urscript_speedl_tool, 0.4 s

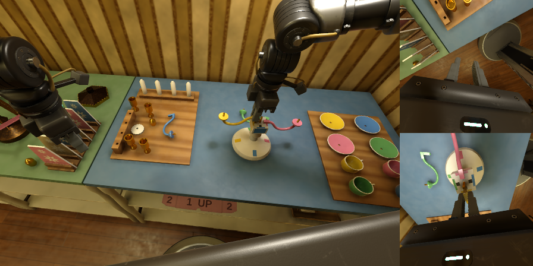R 179 450 403, -3 100 0, -2 0 -100, 9. L -289 367 245, 0 100 0, 68 0 -74, 29. Base. Camera 1379, 0 80 60, 100 0 0

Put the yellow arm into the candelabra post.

speedl(in_tool([0.003, 0.001, 0.049, 0.00, 0.00, 0.00]), a=5) # right
rq_move(255) # right
speedl(in_tool([0.000, 0.000, 0.000, 0.00, 0.00, 0.00]), a=5) # left
rq_move(189) # left
set_base([0.000, 0.000, 0.000])
